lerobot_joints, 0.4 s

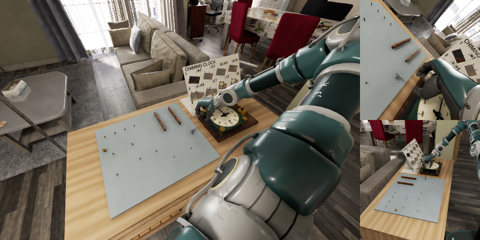R joints 17 118 -65 111 108 -3 -2, 345 -519 125, 2 0 -100, 99 -11 2, 30, tips 15 24 124, 23 69 125, 6 69 125, -10 40 66, -21 39 60. Torso joints 649. Base. Head -49 47. Camera 103 -66 640, 45 -51 -73, -75 -66 0
{"j1.pos": 17.4, "j2.pos": 118.0, "j3.pos": -65.1, "j4.pos": 111.3, "j5.pos": 107.8, "j6.pos": -2.5, "j7.pos": -1.9, "grip.pos": 32, "thumb_x.pos": 15.3, "thumb_y.pos": 24.0, "thumb_z.pos": 124.5, "index_x.pos": 23.4, "index_y.pos": 69.4, "index_z.pos": 125.0, "middle_x.pos": 5.9, "middle_y.pos": 69.1, "middle_z.pos": 125.2, "ring_x.pos": -9.9, "ring_y.pos": 40.1, "ring_z.pos": 65.7, "little_x.pos": -21.4, "little_y.pos": 38.9, "little_z.pos": 59.7, "t1.pos": 649.3, "forward.pos": 0.0, "left.pos": 0.0, "turn_left.pos": 0.0, "pan.pos": -48.6, "tilt.pos": 47.1}

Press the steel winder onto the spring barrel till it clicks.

{"j1.pos": -11.3, "j2.pos": 125.5, "j3.pos": -51.0, "j4.pos": 113.9, "j5.pos": 116.0, "j6.pos": 13.2, "j7.pos": 4.3, "grip.pos": 31, "thumb_x.pos": 15.4, "thumb_y.pos": 23.9, "thumb_z.pos": 123.7, "index_x.pos": 23.4, "index_y.pos": 69.4, "index_z.pos": 125.0, "middle_x.pos": 5.9, "middle_y.pos": 69.2, "middle_z.pos": 125.2, "ring_x.pos": -9.9, "ring_y.pos": 40.1, "ring_z.pos": 65.4, "little_x.pos": -21.2, "little_y.pos": 38.9, "little_z.pos": 59.7, "t1.pos": 650.3, "forward.pos": 0.0, "left.pos": 0.0, "turn_left.pos": 0.0, "pan.pos": -48.5, "tilt.pos": 47.1}
